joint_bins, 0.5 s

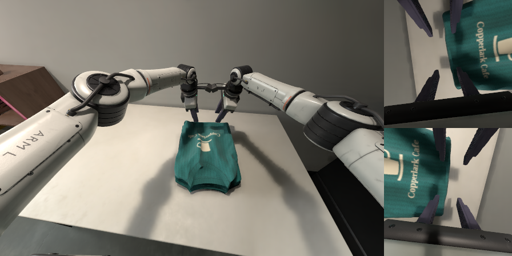R joints 84 9 -85 40 -97 70 -62, 695 -94 138, 27 17 -95, 96 2 27, 49. L joints 94 -5 -122 29 -59 60 120, 692 23 138, 27 -16 -95, -96 -2 -27, 50. Torso joints 399. Base. Camera 152 6 571, 71 5 -70, 7 -100 0

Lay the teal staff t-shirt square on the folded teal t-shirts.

137 130 131 130 132 140 128 104 139 131 130 133 130 139 130 105 128 128 128 128
